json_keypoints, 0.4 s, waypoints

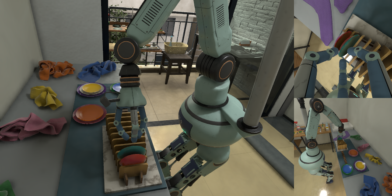R 353 233 155, -2 48 -88, 0 -88 -48, 24, tips 0 -20 147, 17 10 147, -17 10 146. Base. Camera 440 627 548, -24 -81 -53, -97 23 9
{"arm": {"points": [355.1, 175.6, 260.2, 353.0, 252.1, 165.2, 353.0, 213.6, 144.3], "thumb": [0.0, -19.8, 146.7], "index": [17.3, 10.0, 146.9], "middle": [-17.5, 9.7, 146.5]}, "base": [0.0, 0.0, 0.000]}

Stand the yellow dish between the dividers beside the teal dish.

{"arm": {"points": [388.2, 41.3, 253.7, 385.2, 114.4, 156.1, 386.0, 75.0, 136.4], "thumb": [0.0, -19.6, 146.4], "index": [17.1, 10.1, 146.9], "middle": [-17.6, 9.7, 146.4]}, "base": [-0.1, -0.1, 0.000]}
